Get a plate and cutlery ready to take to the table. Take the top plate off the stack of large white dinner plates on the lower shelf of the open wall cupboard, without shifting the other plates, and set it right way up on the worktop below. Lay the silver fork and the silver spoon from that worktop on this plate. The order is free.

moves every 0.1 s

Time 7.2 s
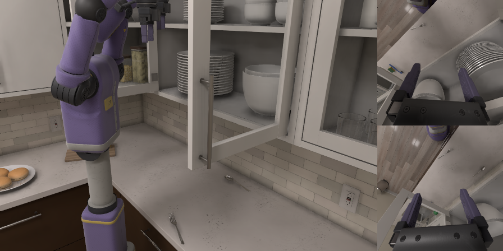C520 R467520503500600500513500599068e432496465 L471512577500600500513500599068e436494543

R498500498 L498499498500500500460
L500501502501502498460
L504505508502506495460
L506505511500508490468e501500502
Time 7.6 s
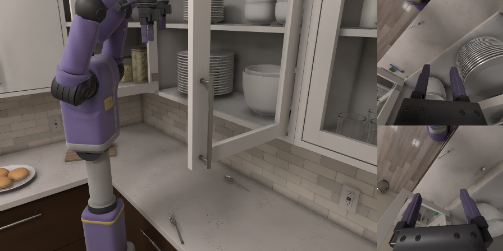C520 R467520503499600500513500599068e432496465 L473514579505600501518498598028e436494543

L507502510496508487500e503500504
L508500509494507485500e501499508
L509499508493505484500e499499509
L508498506492504484500e501500509
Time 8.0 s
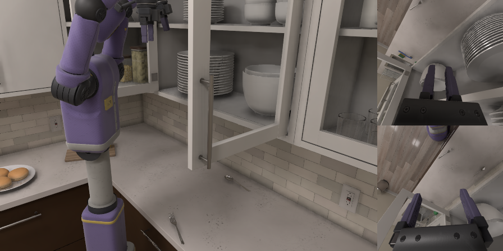C520 R467520503500600500513500599068e432495465 L477514584528596490528502596018e436493546

L507497506492504484500e501500508
L507497506493504483500e500500509
L508498506493503483500e501501508
L508499508494502483500e504502506
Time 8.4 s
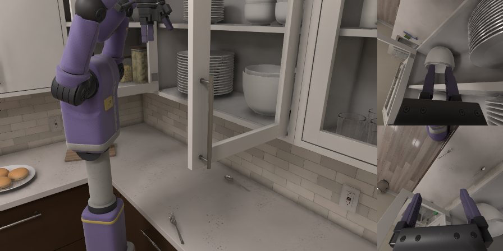C520 R467520503500600500513500599068e432496464 L482513588550584478534505594018e435493550

L508500510496501482500e506502505
L508504513499500482500e507502502
L507508516504498484500e508502500
L505512517510497488500e512504495
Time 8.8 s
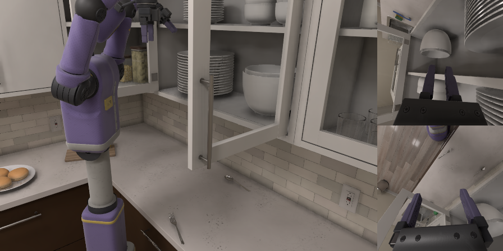C520 R467520503500600500513500599068e432496464 L486516595570569480533494594018e438494551

L503516516515497492500e519507491
L502517515517497496500e523509489
L500516513518497499500e519508489
L499516512519498501500e513506489
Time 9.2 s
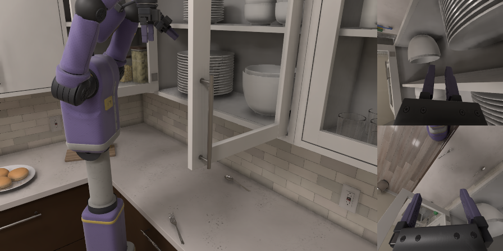C520 R467520503499600500513500599068e432496464 L487524602574568501529468590018e445497546

L498516511519499503500
L497515510518499503500
L497514510518499503500
L498514509518499504500
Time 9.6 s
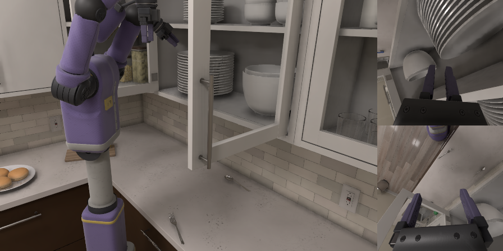C520 R467520503500600500513500599068e432495464 L487531607570568521530446578018e449499542

L499514508518500504500
L499513508518500504500
L498513509518501504500
L498512509518502504500
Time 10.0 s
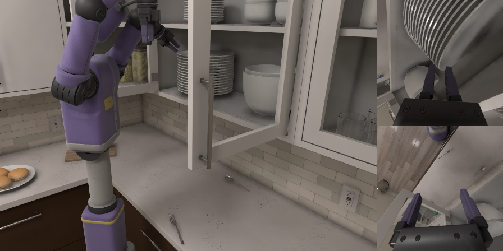C520 R467520503499600500513500599068e432496464 L487537611566564538535428560018e454503538

L499512509518502504500
L500512509518502503500
L501512510517504502500e508506501
L502510509514505500500
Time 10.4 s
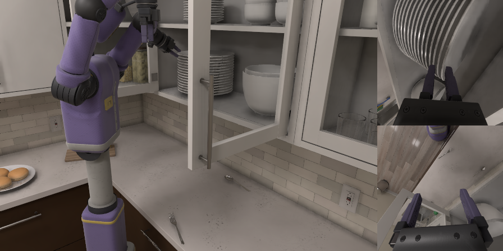C520 R467520503500600500513500599068e432496464 L489543616566555551540417538018e457506537

L503507508510504498500
L502504505506503498500
hold
hold
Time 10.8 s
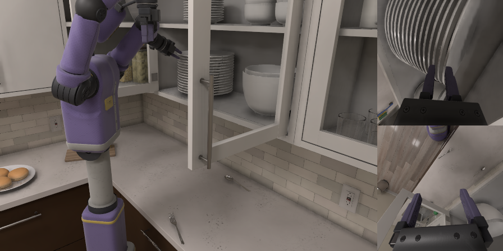C520 R467520503499600500513500599068e432496464 L490545619569550552540414530018e459507540

hold
hold
hold
L497498498
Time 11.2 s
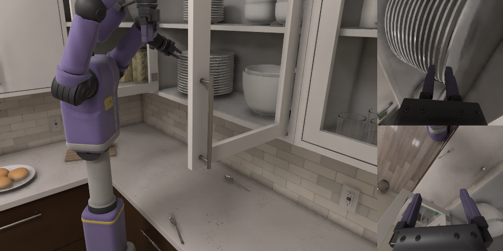C520 R467520503500600500513500599068e432496464 L490544618569550552540413530018e459507539

L496498497
hold
hold
L499499500
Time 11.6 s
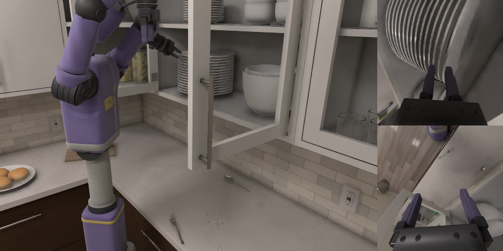C520 R467520503500600500513500599068e432496464 L489544618569550552540413530018e459506539

L505499504
L511500508
L511500508
L507499505
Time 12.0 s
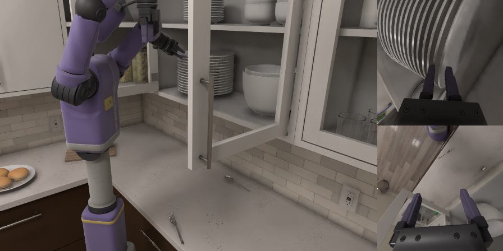C520 R467520503500600500513500599068e432496465 L494544622569550552540414531018e461508542

L504498503
L502498501
L500497500
L500495500
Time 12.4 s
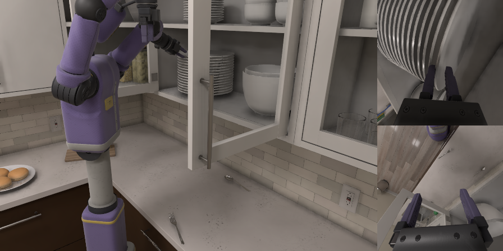C520 R467520503500600500513500599068e432495464 L496544623569550552540414531018e462508543

L500494501501500499500
L501494501502500498500
L504495503503500496500
L507497504504500495500
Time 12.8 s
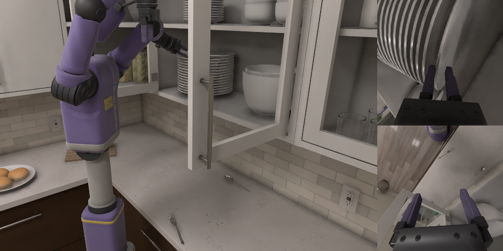C520 R467520503500600500513500599068e432496464 L497542624571546554536411528018e462509544

L508499505505500494500e505505505
L510501507505500493500
L512503509505500493500
L512505509505500494500
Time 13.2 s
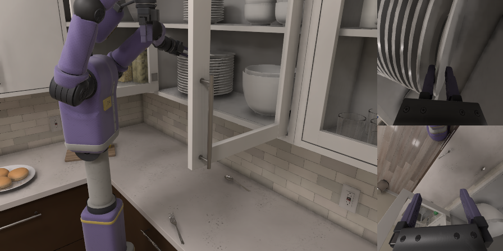C520 R466520502500600500513500599068e433496465 L501543627575535557528406521018e465511546

L510504508503500496500
L506503506502500497500
L501501503
L497499500
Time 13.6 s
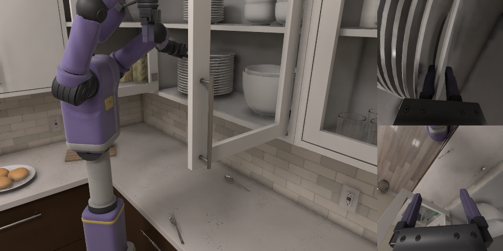C520 R467520503499600500513500599068e433496465 L505544630576531558524405519018e467514548

hold
L497498498500500500482
hold
hold
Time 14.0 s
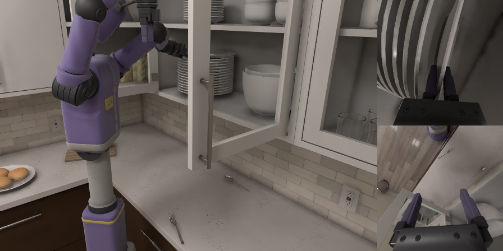C520 R467520503500600500513500599068e432496464 L504544630576531558524405519006e467514548

hold
hold
hold
L498497498
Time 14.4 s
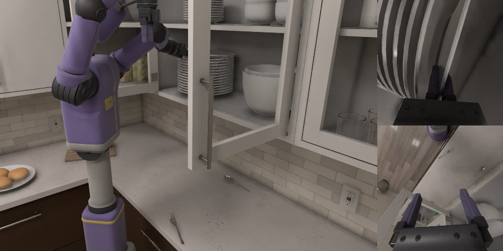C520 R467520503500600500513500599068e432496464 L504544629575532557525405519005e467514548

L496495497
L494492496
L493486495502500498500
L493480494504500496500
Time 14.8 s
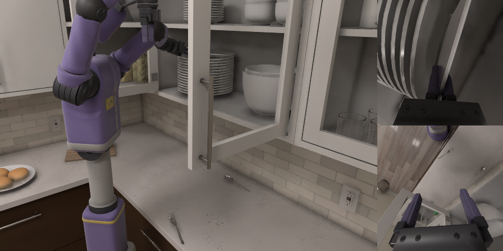C520 R467520503499600500513500599068e432496464 L503541628575533557526406520005e466512546

L493476494504500494500
L494477496504500494500
L497485498
L499492498
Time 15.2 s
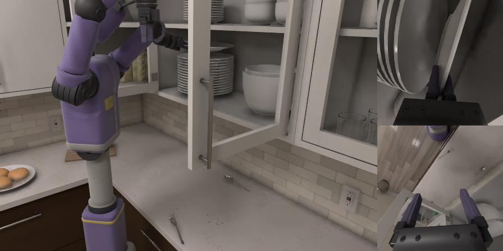C520 R466520503500600500513500599068e432496464 L501535627576528558523404517005e464510544

L499496499e500500502
hold
L497496498503500496500
hold
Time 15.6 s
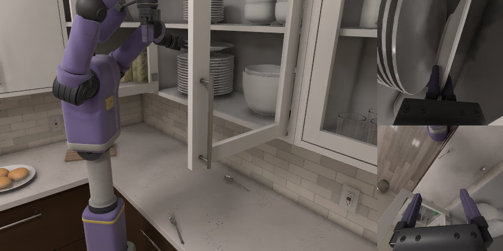C520 R467520503499600500513500599068e432496464 L502535627577527558521404516005e463509544

L497497498502500497500
hold
L498496498502500497500
R498500499
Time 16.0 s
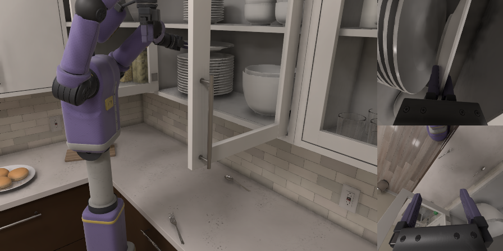C520 R467520503500600500513500599068e432496464 L501535627577526558521404516005e463510544

L499497498502501497500
R499501497500501500500 L500497495502504497500
R500503496500502500500 L501496491502507498500
R501505494500503499500 L502495486502510498500
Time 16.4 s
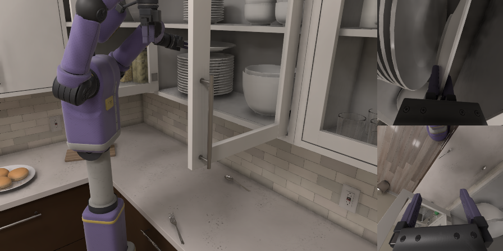C520 R468521503500600500515500599068e432496464 L503535625581527552523404514005e463509545

R502505492500503499500 L502495483502513497500
R502506491500503499500 L502495480502515497500e494494508
R503507492500504499500 L503495478502516498500
R504508492500505499500 L502494476502517497500
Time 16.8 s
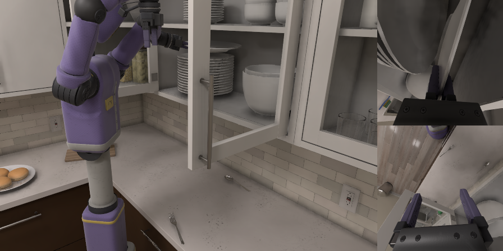C520 R470524500501600500521500598068e432496461 L505534616592527529526404508005e459506547

R504508492500505499500 L500494475502518497500
R504507492500505500500 L499494475501518497500
R504507491500505500500 L498494474501517497500
R505508491500505499500 L496494473501517496500
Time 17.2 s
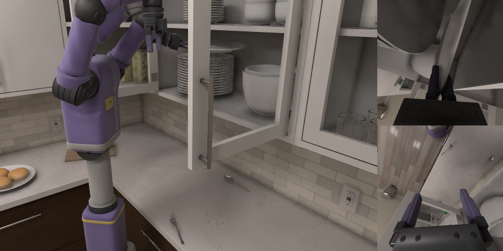C520 R473527497501600499528500596068e433497459 L505533605596527502527404499005e457504550

R505509490500505499500 L495493473501517497500
R505509490500505499500e509505494 L493494473500517497500
R505508490500505499500e510505494 L492495472500518497500
R505509491500505499500 L492495472500518497500
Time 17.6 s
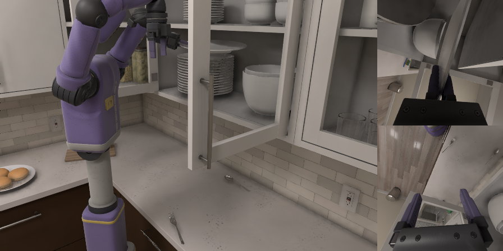C520 R477532493502600499536500593068e435498455 L503531593593528475526404491005e454502551

R506510491500506499500 L491496472500517497500e495497504
R506510490500506499500 L490497471499517497500e492495505
R506510489499506499500 L489499470499518497500e489494506
R507511488499506499500 L488501469499518497500e492496505
